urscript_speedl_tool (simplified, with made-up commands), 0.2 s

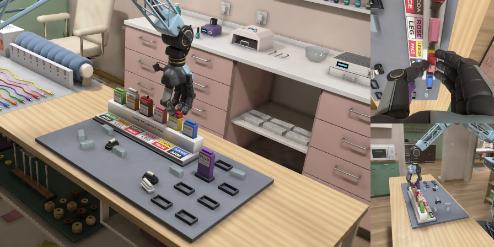R 19 683 1494, 4 100 6, 63 -7 78, 16, tips 0 -20 175, 30 14 177, 0 19 178, -30 16 177. Camera 1692, 3 44 90, 100 -8 0

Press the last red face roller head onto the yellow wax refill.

speedl(in_tool([0.000, 0.000, 0.000, 0.00, 0.00, 0.00]), a=5)
rq_move(214)
set_thumb([0.000, -0.034, 0.002])
set_index([0.000, 0.030, 0.003])
set_middle([0.000, 0.027, 0.000])
set_ring([0.000, 0.036, 0.003])
